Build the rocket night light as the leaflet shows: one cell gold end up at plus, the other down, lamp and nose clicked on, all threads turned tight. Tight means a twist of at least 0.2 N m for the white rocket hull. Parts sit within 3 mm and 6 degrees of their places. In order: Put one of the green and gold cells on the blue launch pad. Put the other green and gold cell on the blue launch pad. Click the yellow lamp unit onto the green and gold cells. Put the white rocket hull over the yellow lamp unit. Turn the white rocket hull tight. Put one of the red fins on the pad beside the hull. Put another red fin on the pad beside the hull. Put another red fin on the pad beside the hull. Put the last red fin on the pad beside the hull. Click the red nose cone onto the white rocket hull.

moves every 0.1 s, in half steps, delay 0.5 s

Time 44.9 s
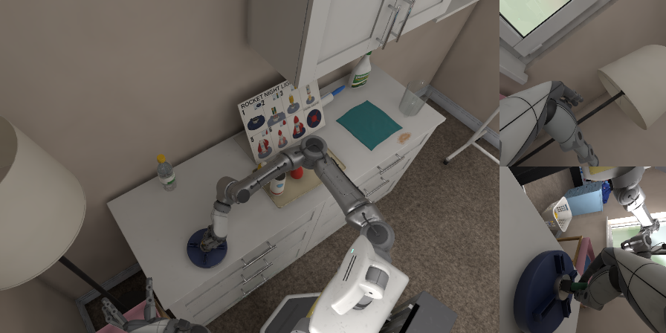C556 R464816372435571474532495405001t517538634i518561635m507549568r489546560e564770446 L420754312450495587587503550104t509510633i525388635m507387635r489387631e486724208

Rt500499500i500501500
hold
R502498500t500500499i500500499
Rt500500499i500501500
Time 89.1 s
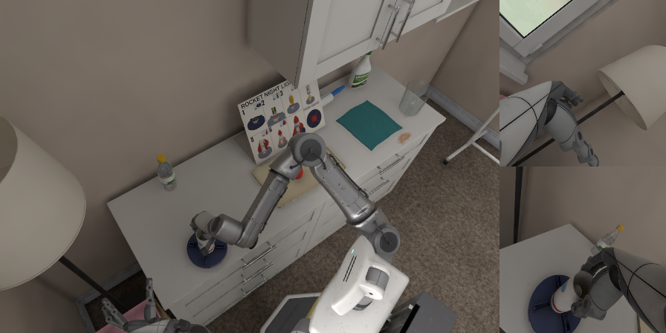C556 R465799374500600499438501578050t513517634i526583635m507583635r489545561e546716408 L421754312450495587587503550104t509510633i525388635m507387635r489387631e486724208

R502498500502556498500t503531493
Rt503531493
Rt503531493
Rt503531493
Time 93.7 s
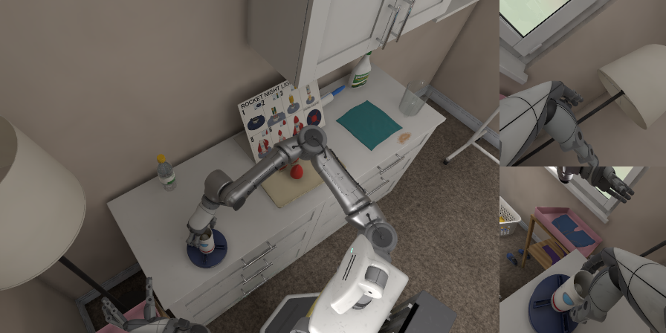C556 R465799374500600500435500424067t512509634i525592635m507592635r489543571e557742436 L421754312450495587587503550104t509510633i525388635m507387635r489387631e486724208

R504498500502504500500t501504500i500495500m500495500
Rt501504500i500495500m500495500
R502498502500502500500t501504500i501500500m500499500
Rt501511499i500495500m500495499r500500499
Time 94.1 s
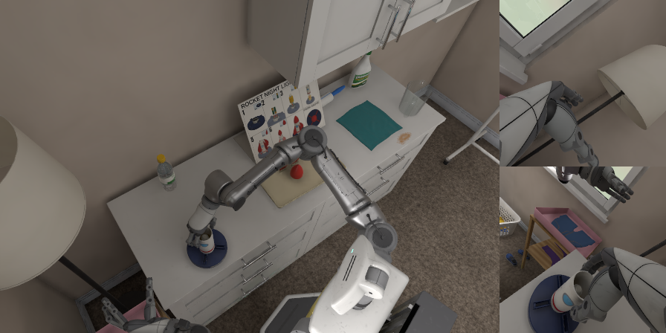C556 R464800374500600500434500425061t512512634i525589635m507590635r489543571e557743436 L420754312450495587587503550104t509510633i525388635m507387635r489387631e486724208

R504498502500504500500t502527495i499487498m500488497r500500497
R504498500500510500500t504541488i498478496m499479494
R502498500500520500500t504540488r500500497
R502498500500542500500t504542487i497476495m499477493r500500497e512442481
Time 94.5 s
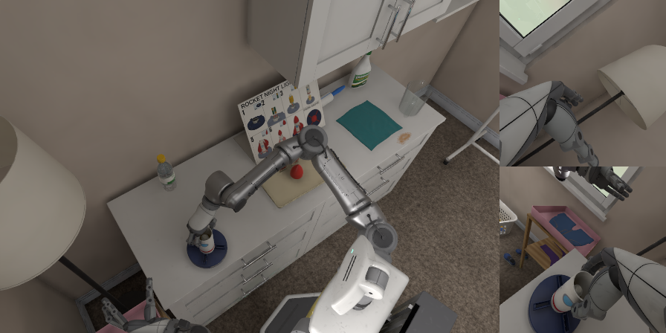C556 R465799373500600501432501426054t513515634i525585635m507585635r489543571e557741436 L421754312450495587587503550104t509510633i525388635m507387635r489387631e486724208

R504498500500566502500t504542486r500500497
R504498500502582502500t504542486r500500497e507442473
R504500500500592500500t504542486r500501497
R504500500500598502500t504542486r500501497
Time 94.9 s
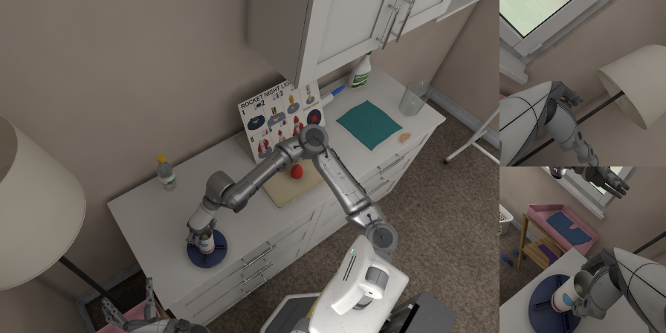C556 R465799374501600500428501430050t513518634i526585635m507584635r489544568e557741436 L420754312450495587587503550104t509510633i525388635m507387635r489387631e486724208

R502500500502602502500t504542486r500501497
R502498500502606502500t504542486r500501498e447472433
R502498500502606500500t504542486m500479493
R500500500502606500500t504542486r500502499e438474408
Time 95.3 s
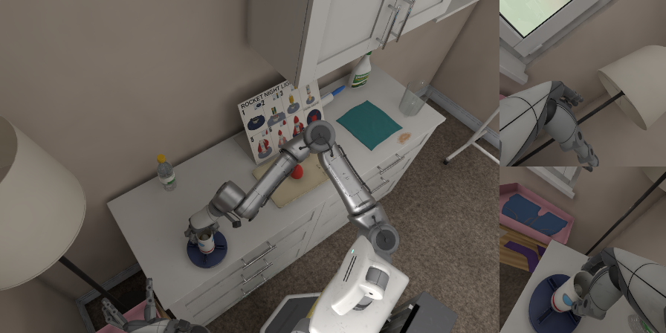C556 R465800374501600500402501483049t513518634i526584635m506584635r489544564e559727430 L421754312450495587587503550104t509510633i525388635m507387635r489387631e486724208

R502498500502604500500t504543486
R502498500504604500500t504543486m499480494
R500498500504606498500t504543486e440502404
R502498500504602498500t504544486
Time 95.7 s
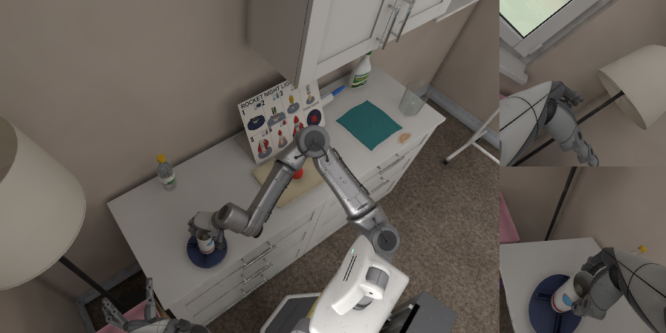C556 R465800374500600499417501556049t513518634i526584635m507583635r489545561e550721418 L421754312450495587587503550104t509510633i525388635m507387635r489387631e486724208

R502498500502586500500t504544486
R502498502502568498500t504544486e469510435
R502498502502552498500t504544486e477500436
R502498500502538500500t504544486
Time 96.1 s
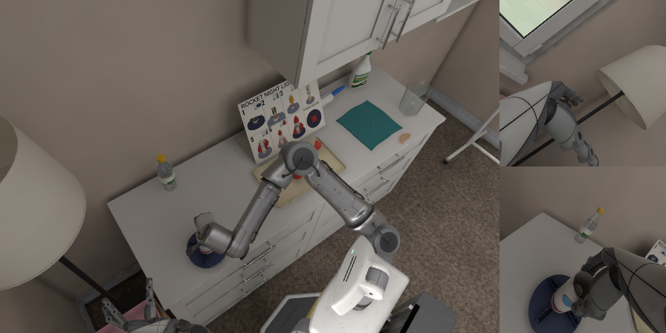C556 R465800373500600499470501595049t513517634i526583635m507583635r489547560e541719404 L421754312450495587587503550104t509510633i525388635m507387635r489387631e486724208

R504498500502528500500t504544486
R504498502502518498500t504544486
Rt504544486
R504498500500506500500t504544486
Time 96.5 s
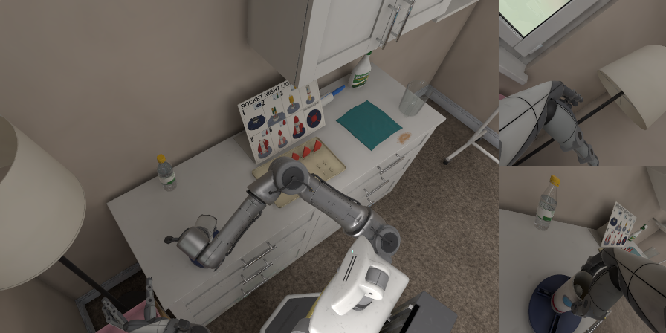C556 R465800373500600499527501596049t513517634i526583635m507583635r489547560e533720389 L421754312450495587587503550104t509510633i525388635m507387635r489387631e486724208

R504498500500506500500t504544486
Rt504544486
Rt505544486
Rt503530493i497486497m499487496
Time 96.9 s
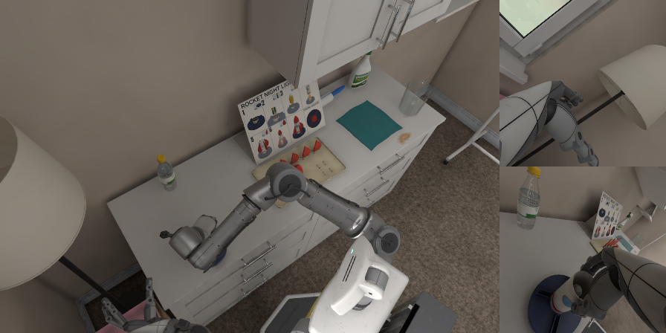C556 R464800373500600500542500591049t513517634i527583635m507583635r489547560e531721384 L420754312450495587587503550104t509510633i525388635m507387635r489387631e486724208

R504498502500508500500t500507499i499497499m500497499
R504498502500510500500t500499500i500501500m500501500
hold
Rt500501500i500501500m500501500
Rt500501500i500501500m500501500
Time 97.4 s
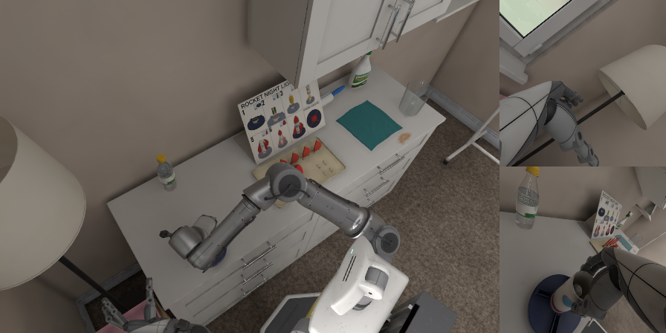C556 R464800373500600500542500591049t513517634i527583635m507583635r489547560e531721384 L420754312450495587587503550104t509510633i525388635m507387635r489387631e486724208

Rt500498500i500504500m500504500
Rt499494499i499506500m500506500r500498504
Rt499492499i499508500m499509500r500499505
Rt499496500i499505500m499505500r500499506
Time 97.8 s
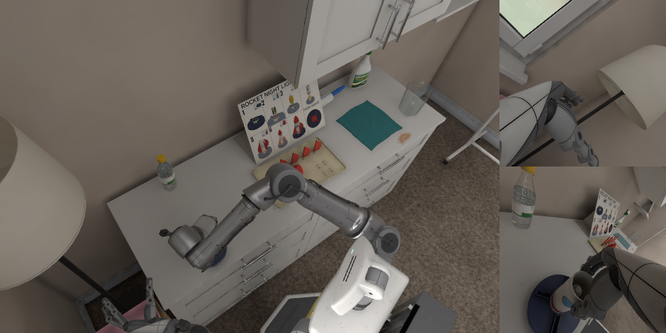C556 R465800374500600500545500589054t513514634i527584635m508584635r489547560e530721383 L421754312450495587587503550104t509510633i525388635m507387635r489387631e486724208

Rt500500501i499502500r500499506
R502496500i499499500m500499500
R502488500t500502500r500498504
R504476500r500499502e503492488
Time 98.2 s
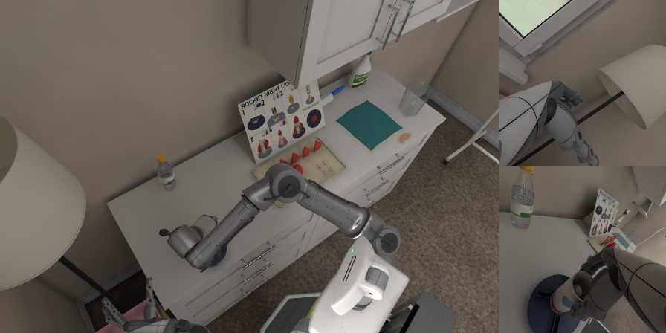C556 R465800374500600500546500589060t512512634i527588635m508588635r489546561e530721383 L421754312450495587587503550104t509510633i525388635m507387635r489387631e486724208

R504462500e508480479
R504456500e508480481
R504462500
R502474502
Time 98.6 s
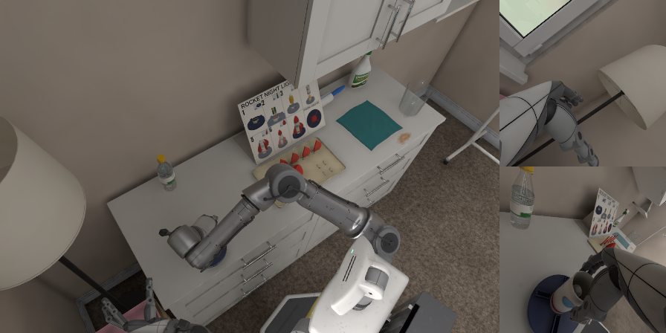C556 R465800374500600500546500589068t512509634i526593635m507593635r489544569e530721383 L421754312450495587587503550104t509510633i525388635m507387635r489387631e486724208

hold
R504496500
hold
hold
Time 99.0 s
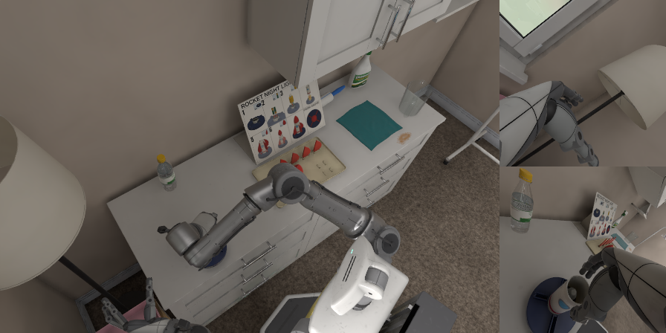C556 R465793373500600500546500589066t512510634i525592635m507593635r489543571e532717380 L421754312450495587587503550104t509510633i525388635m507387635r489387631e487724208

Ri500501500
Rt500497501i499504501m499491498
Rt499490501i496511501m498475486
R502498500t497485500i493516500m499458463
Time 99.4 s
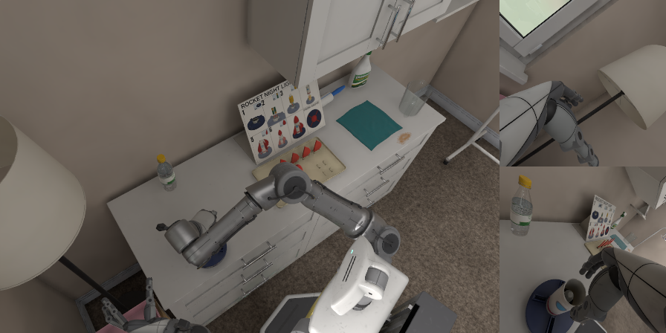C556 R465790374500600500546500589066t512510634i525592635m507593635r489543571e533716380 L420754312450495587587503550104t509510633i525388635m507387635r489387631e486724208

Rt498484498i493515498m501466456
Ri495508498m501482466
hold
Rm500498493
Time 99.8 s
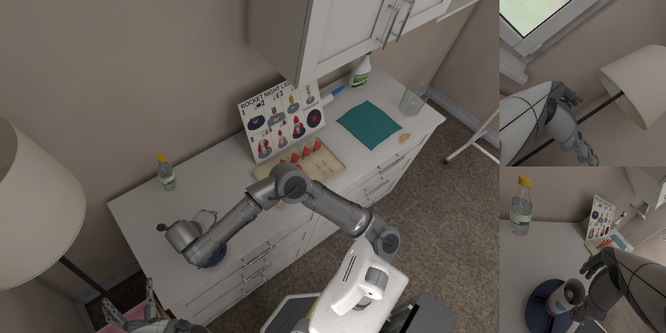C556 R465790373500600500546500589067t511506635i524598636m506581631r489543571e533716380 L421754312450495587587503550104t509510633i525388635m507387635r489387631e486724208

Rm500500495
R506498503t501505501i500498501m501501496
R511496509502498502500t502509501i500495501e506492499
R520490520502496502500t502511501i500492501m500500499e518474500
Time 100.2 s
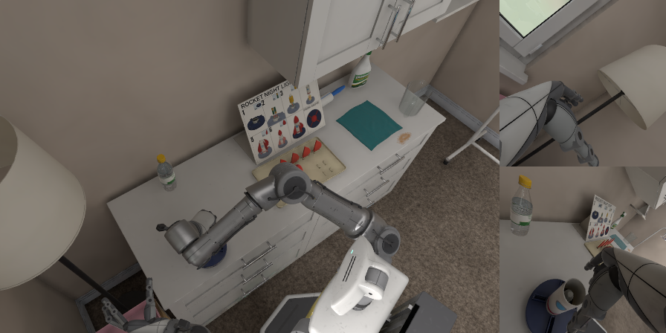C556 R464790373500600500546500589072t509491633i517612634m506547587r489543571e533716380 L421754312450495587587503550104t509510633i525388635m507387635r489387631e486724208

R534478539500492504500t502511500i500491500e536456514
R544466556501488508500t502510500i500495499
R554454573503484510500t502510500
R561446582503482510500t502511500i500496499
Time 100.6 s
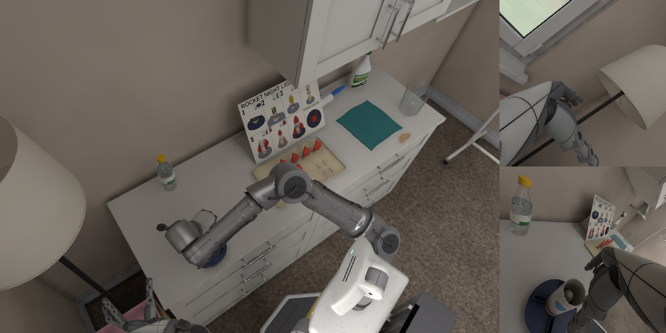C556 R465790374500600500546500589069t509493633i517610635m507547581r489543571e533716380 L420754312450495587587503550104t509510633i525388635m507387635r489387631e486724208

R563442588503480510500t502511500i500493499
R566446592503480510500t502510500i500490499e602462572
R566452596503480510500t501509500i499490500
R570460597503480508500t501508500i499490500
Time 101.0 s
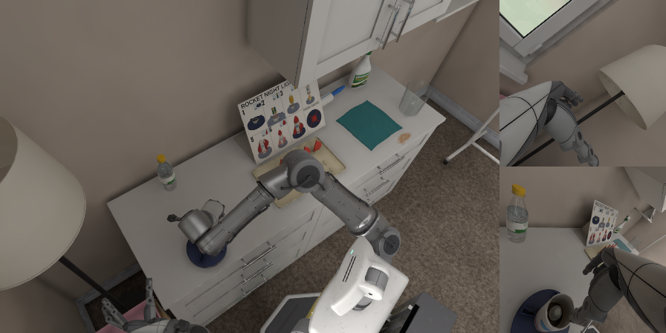C556 R472785383496600501539500592049t511507634i517598636m506547580r489543571e542707385 L421754312451495587587503550104t509510633i525388635m507387635r489387631e486724208

R573472599501480508500t501507500i500489500e610510591
R575484601501480506500t501506500i500489500e612522589
R577496601502478504500t500503500i500491500e615530579
R581506598502478504500t500509498i501489498m500500499r500500499e616538568
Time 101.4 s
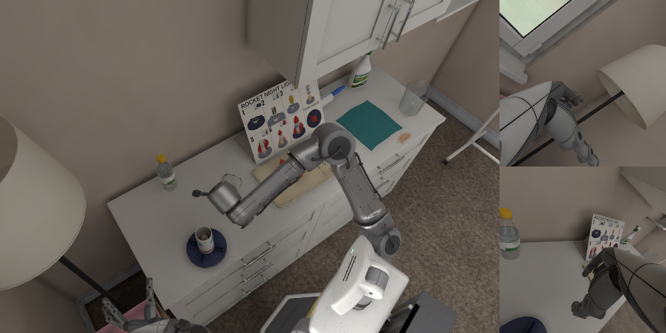C556 R485773402488599502525501597032t513519634i517589635m506547580r489543571e562697401 L421754312451495587587503550104t509510633i525388635m507387635r489387631e486724208

R582514596502480504500t500499500i500499500m500501500r500500501e615546562
R582518594502480504500t500501500i500499500e614554556
R584522592502480502500t500506499i501493499m500501500r499500500e615562546
R586526592500480502500t500498500i500501500m500500501r499500500e616568536
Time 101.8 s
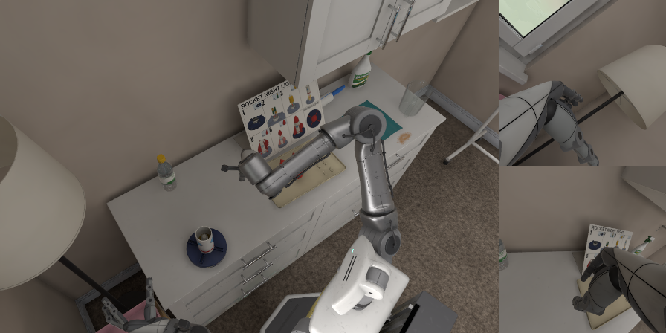C556 R502768427482598500507501600016t515528634i516575635m506547580r489543571e594699423 L421754312451495587587503550104t509510633i525388635m507387635r489387631e486724208

R588528587500482502500t500499501i499500501r500500499e615572526
R589530583502482504500t501509498i501491498m500500499e612574516
R593532579502480504500t500498500i500501500m500500499e613578504
R596532574502480504500t500498500i500502500m500500501r500500501e610580495
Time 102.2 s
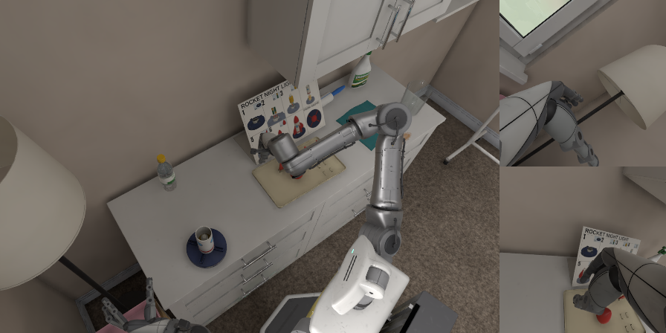C556 R516772444480598499493500600013t515530634i517572635m507547580r489543572e613707433 L421754312451495587587503550104t509510633i525388635m507387635r489387631e486724208

R600534570500482504500i499506502m500500501e605582485
R602532568500482504500t500498501i499502501e598576474
R603534564501482506500e591576466
R605534559501480506500e582570461
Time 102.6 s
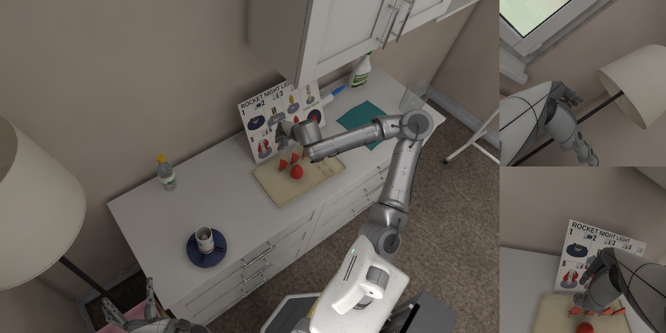C556 R535778463479598497478499598004t516536633i517565634m507547580r489543571e639722439 L421754312451495587587503550104t509510633i525388635m507387635r489387631e487724208

R606538557499482506500e570560459
R602542556499482506500e558552460
R592546551499482506500e543544467
R577546544498484504500
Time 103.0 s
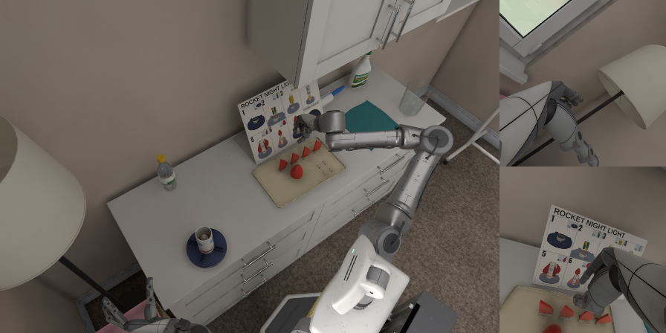C556 R556785478477597494464498593012t515531634i517571636m507547580r489543572e662739435 L421754312451495587587503550104t509510633i525388635m507387635r489387631e486724208

R554538533500490502500
R530524519500494502500e505496493
R513510507
hold
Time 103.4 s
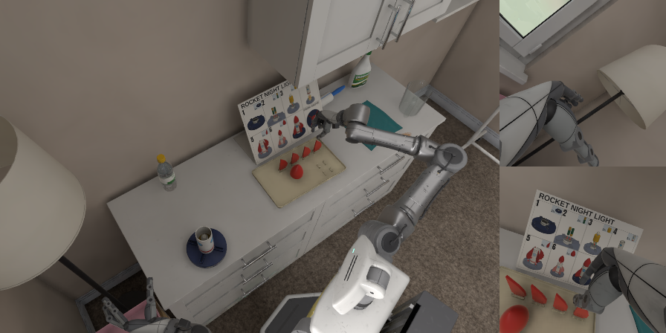C556 R580796492473596488450497587012t515530634i516571636m507547580r489543572e680755425 L421754312451495587587503550104t509510633i525388635m507387635r489387631e486724208

hold
hold
hold
R500498496
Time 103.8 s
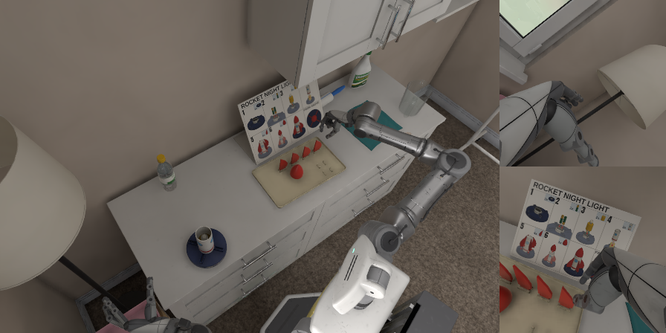C556 R588802497472595486445496584012t515530634i516571636m507547580r489543572e682757423 L421754313450495587587503550104t509510633i525388635m507387635r489387631e486724208

hold
R500498496
hold
hold
R496508498
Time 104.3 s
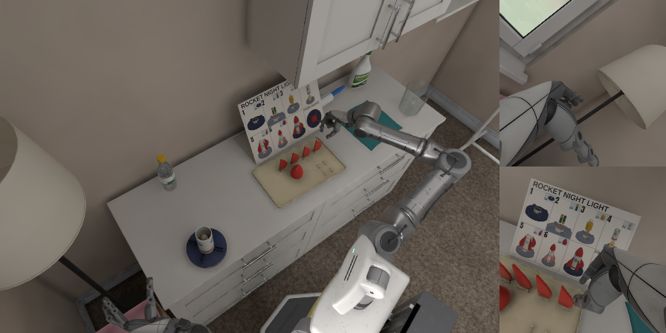C556 R588802497472595486446496584012t515530634i516571636m507547580r489543572e682756423 L421754312450495587587503550104t509510633i525388635m507387635r489387631e486724208

R491522495
R487538493
R485548492e487478509
R487546491500498500500e485472510
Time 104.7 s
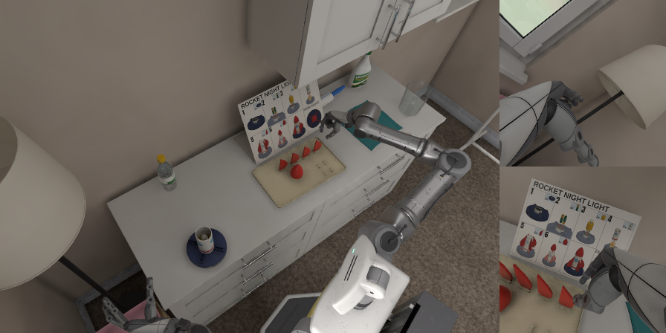C556 R587802497472595486446496584012t515530634i516571636m507547580r489543572e682756423 L421754312450495587587503550104t509510633i525388635m507387635r489387631e486724208

R489540491t500502500i500497500
R493526493500500500500t501505500i500494500
R496514496t501505500
Rt501505500i501494500
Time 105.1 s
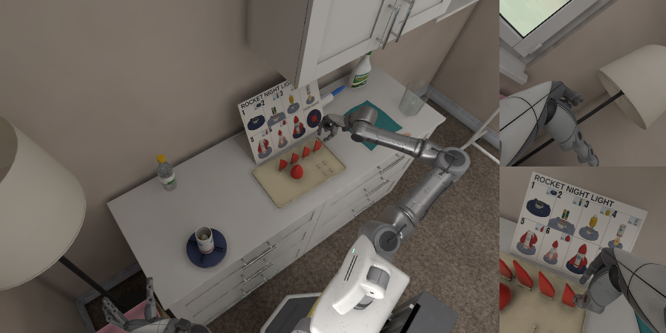C556 R585808496472595486446496584012t515530634i516571636m507547580r489543572e681755424 L421754312450495587587503550104t509510633i525388635m507387635r489387631e486724208

Rt501504500i501494500
Rt501504500i501494500
R500498500t501504500i501494500
Rt501504500i501494499
